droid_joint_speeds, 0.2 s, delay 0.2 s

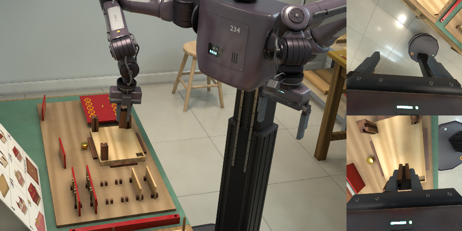R joints 86 75 -109 133 -78 -20 94, 302 -297 147, 1 -10 -100, -80 60 -7, 23. L joints 6 136 5 122 -71 44 129, 361 363 425, 0 0 -100, 0 -100 0, 110. Torso joints 844. Base. Camera 1466 938 1103, -67 -57 -48, -67 74 6

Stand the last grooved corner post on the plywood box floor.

[-0.38, -0.88, -0.11, -0.35, 0.24, -0.31, 0.33, 1.00, 0.00, -0.04, -0.01, 0.05, 0.03, -0.06, 0.05, 0.00, 0.024, 0.000, 0.000, 0.00]
